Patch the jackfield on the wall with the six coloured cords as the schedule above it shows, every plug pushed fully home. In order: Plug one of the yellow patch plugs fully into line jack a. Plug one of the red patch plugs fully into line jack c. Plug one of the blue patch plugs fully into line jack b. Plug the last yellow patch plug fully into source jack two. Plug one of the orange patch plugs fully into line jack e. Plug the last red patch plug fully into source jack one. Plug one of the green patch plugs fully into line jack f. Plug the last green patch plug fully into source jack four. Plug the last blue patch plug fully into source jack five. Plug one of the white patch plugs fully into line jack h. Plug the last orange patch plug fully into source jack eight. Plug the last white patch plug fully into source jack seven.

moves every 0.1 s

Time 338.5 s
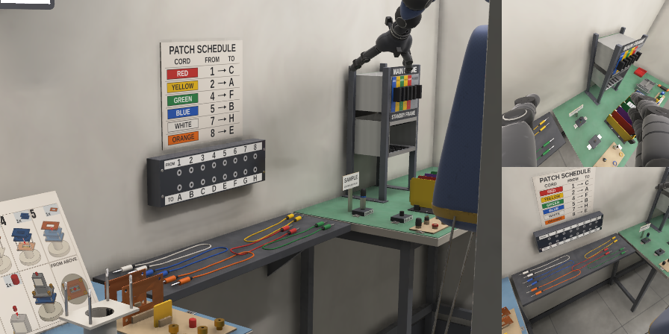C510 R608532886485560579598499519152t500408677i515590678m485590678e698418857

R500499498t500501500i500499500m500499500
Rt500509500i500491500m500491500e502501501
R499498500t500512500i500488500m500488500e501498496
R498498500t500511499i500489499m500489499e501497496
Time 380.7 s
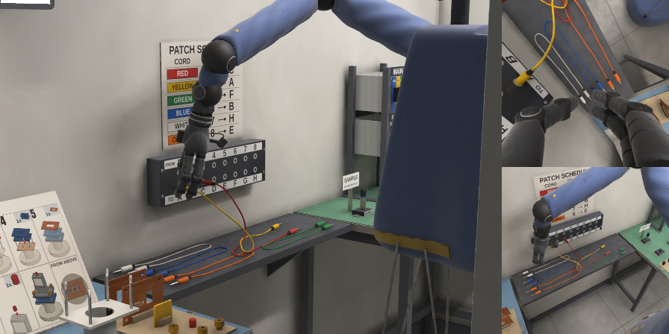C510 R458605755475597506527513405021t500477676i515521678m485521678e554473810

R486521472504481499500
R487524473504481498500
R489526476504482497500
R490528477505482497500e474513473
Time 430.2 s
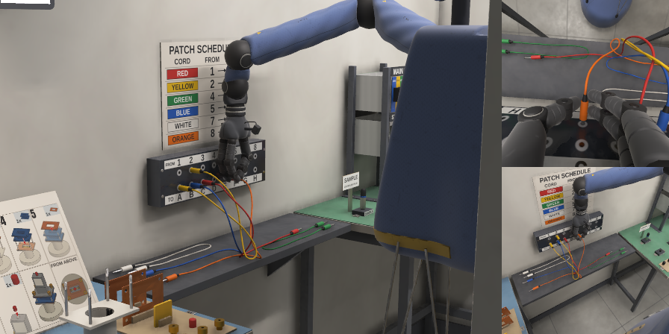C510 R492609824500600500439500421011t500480676i515513678m485514678e592485844

Ri500496500
Ri500496500
Ri500496500
Rt500506498i500496498m500495498
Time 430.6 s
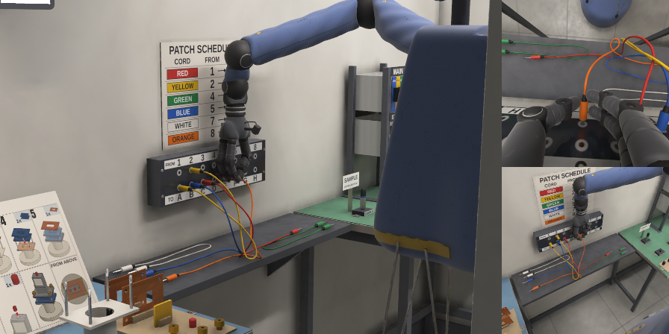C510 R492609824500600500439500421011t500480676i515510678m485516678e592485844

Rt500518493i500488494m500485495
Rt500527487i500480490m500479491
Rt500527487i500480490m500480491
Rt500526487i500480490
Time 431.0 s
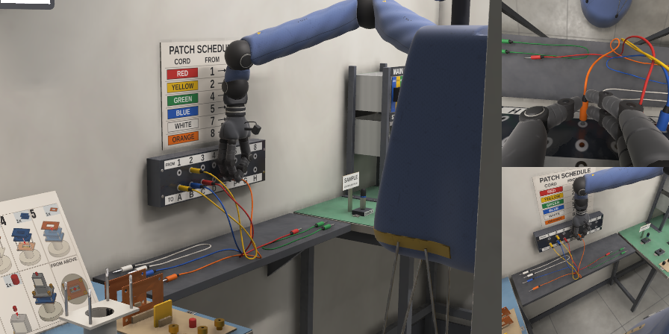C510 R492609824500600500439500421005t500484676i515509677m485512677e592485844

R498499500
R495499502m500480491e495500498
R493498504t500527486i500478489m500479490
R491498506t500529484i500477488m500477489
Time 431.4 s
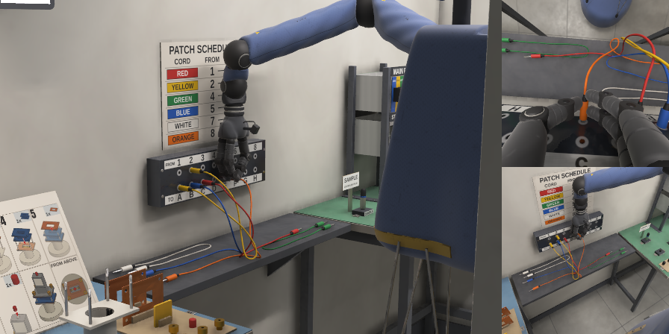C510 R491608825501600500439500421004t500484675i515509677m485512677e591485843

R492500505
R493499504
Rt500528485
hold
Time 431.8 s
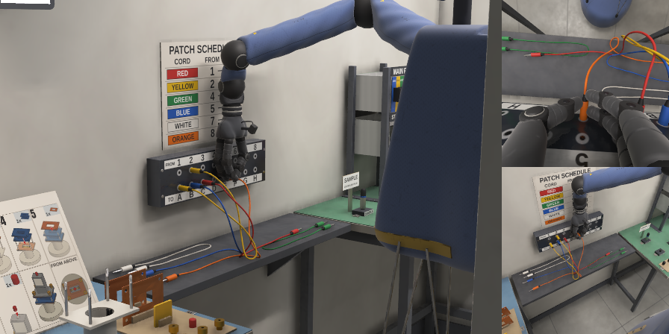C510 R490609826501600500439500421004t500484675i515509677m485512677e589485843

hold
R496499502t500525487i500480490m500480491
R497499501t500513494i500492495m500491496
R498499500t500499500i500506500m500504500
Rt500494501i500512501m500508501
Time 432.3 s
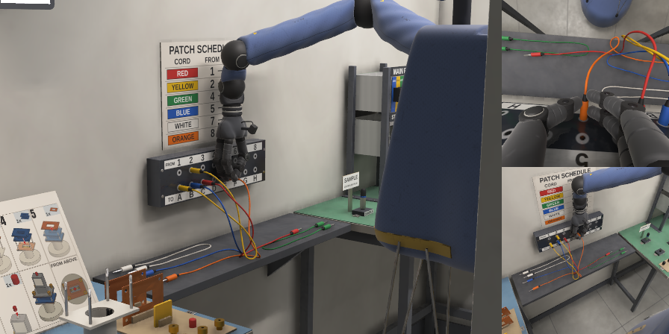C510 R490609826501600500439500421008t500483675i515512677m485515677e590485843

R499499499t500493501i500512501m500509501
R502498496t500494501
R506494494t500497501i500503500m500502500
R508489493500501501500t500500501
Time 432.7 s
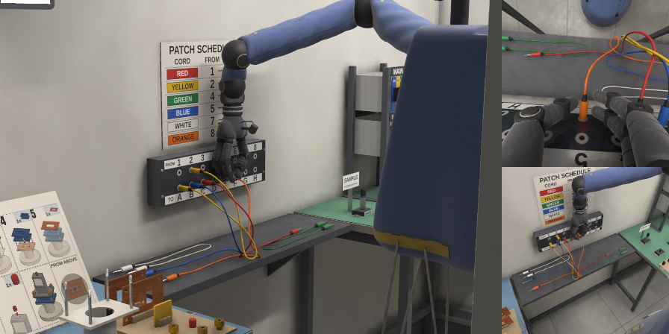C510 R491608825500600500439500421023t500476677i515522678m485522678e591485843

R513485492502503504500t500501500i500499500m500499500
R519482491504506507500
R525485495506509509500e539494513
R528491500507511512500e544498514
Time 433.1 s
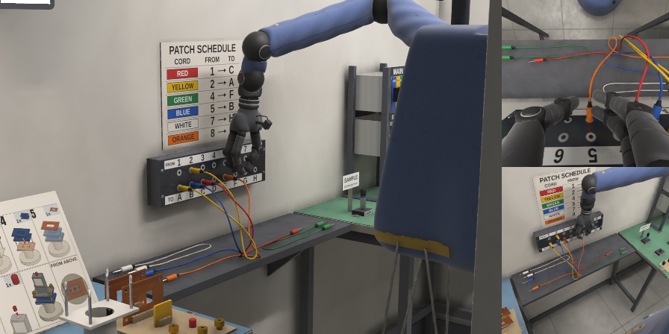C510 R499602823489599507431498428021t500478677i515521678m485521678e603482847

R528500506506512512500
R527506510506513513500
R525509512505513512500
R524510512504513512500
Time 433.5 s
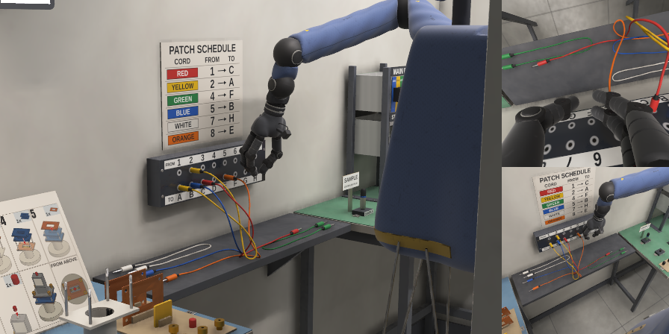C510 R510605828473595519420489442021t500478677i515521678m485521678e622485854

R524510512503515511500e536516512
R525510513502516510500e534516510
R524509513500516509500e531516508
R524511513498517507500
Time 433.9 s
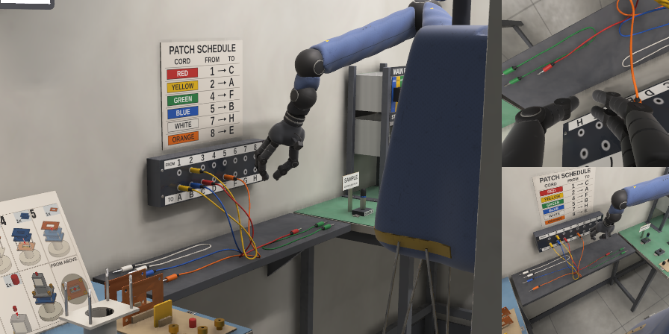C510 R520610835466590528410477462021t500478677i515521678m485521678e636492858

R523511513496518506500
R522511513495517505500
R522512513495518504500
R522513513495518503500e519512503
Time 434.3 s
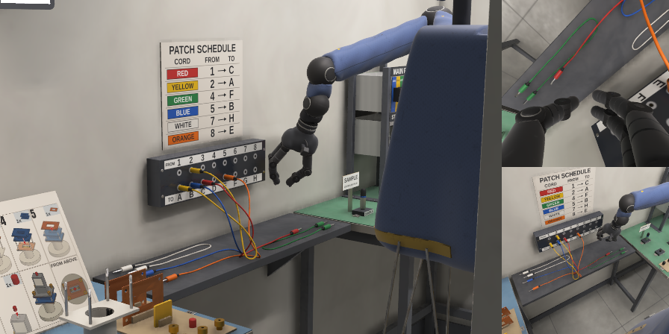C510 R530615841467589530406469489021t500478677i515521678m485521678e646498860

R521513512494517502500
R521514512493517501500
R520515511492517500500
R519517512491517499500e519527505
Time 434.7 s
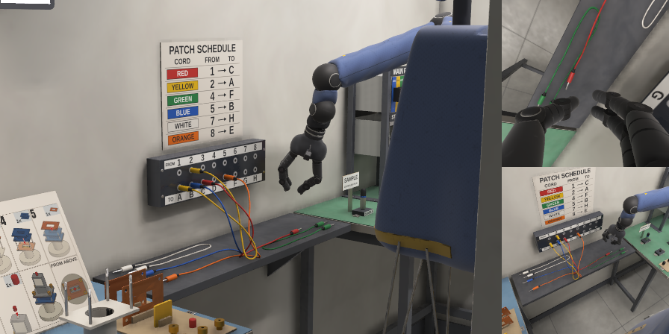C510 R539622847473592527407468517021t500478677i515521678m485521678e653503861

R518518512490516498500e519529505
R517519511490515498500e515521503
R511518508490515498500e507513502
R505518505490515498500e500511502
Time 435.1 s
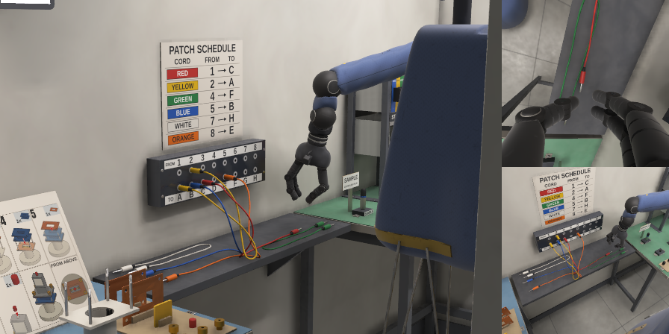C510 R545631851481597518413475542021t500478677i515521678m485521678e659512863

R501513502492512498500e496506501
R499508501494509499500
R499502500497505500500
hold
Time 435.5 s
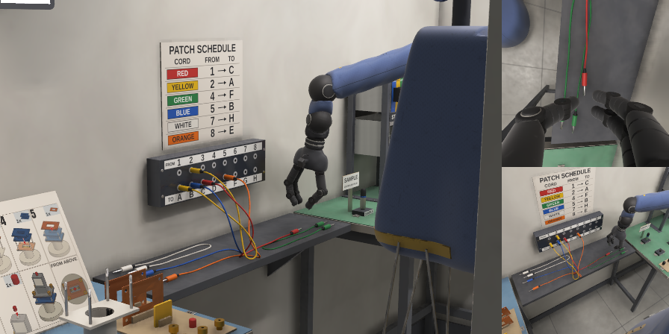C510 R545635852484598512418480554021t500478677i515521678m485521678e657513863

hold
hold
hold
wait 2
R497506497498499498500t500505500i500495500m500495500
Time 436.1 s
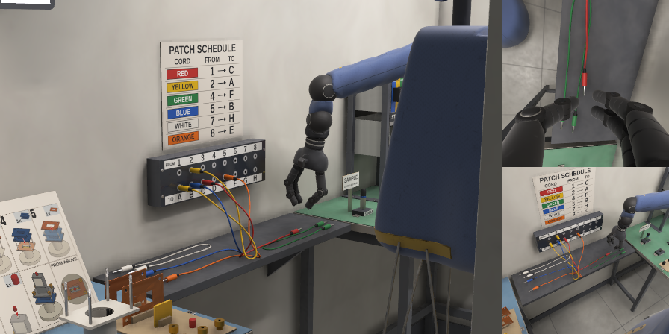C510 R545635852484598512418480553021t500478677i515521678m485521678e657513863

R493515496497499495500
R489523495496499494500t500505500i500495500m500495500
R488527494496499494500t500505500i500495500m500495500
R490527494496499495500t500503499i500497499m500498499e470510501
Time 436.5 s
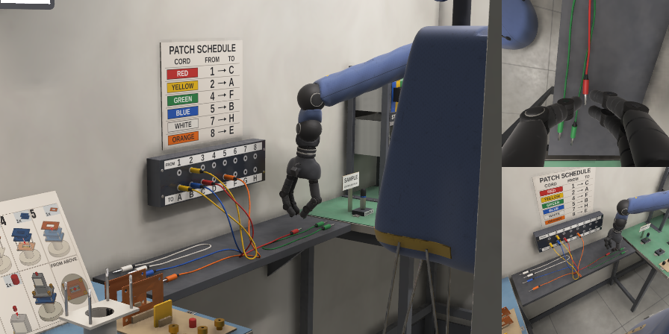C510 R541644850492599507416489553010t500483677i515516678m485515678e645516864

R492523495496499495500t500511496i500492497m500492497e472508500
R494518496496499495500t500503499i500498499m500498499
R496515497496499495500t500507497i500494498m500494498
R498510498498499497500t500495502i500502502m500502502
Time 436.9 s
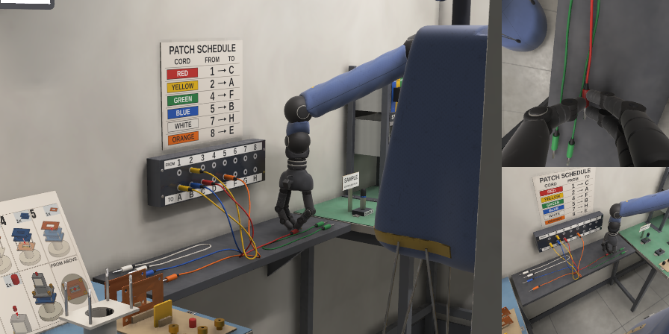C510 R539654849499600500415499552000t500490674i515510676m485511676e634519864

R499505498t500500501i500500501m500500501
Rt500499501
Rt500501500
R501502499
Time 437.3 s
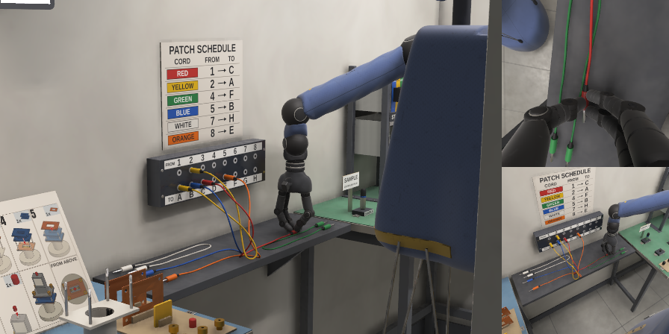C510 R538655849500600500414500552000t500490675i515511677m485511677e633520864

hold
R500501499t500498501i500502500m500501500
R499501500m500502500
R496500501t500498501i500502501
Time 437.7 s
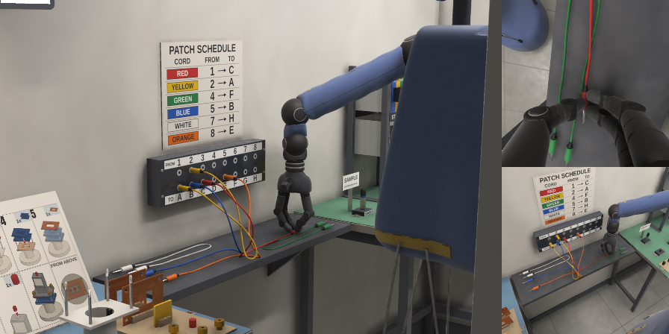C510 R538655849500600500414500552000t500489675i515511677m485511677e633520864

R493500503t500500501m500501500
R490500505t500502500i500499500m500499500
R491502504t500503499i500498499
R500499499500500500500t500498501i500500501m500501501
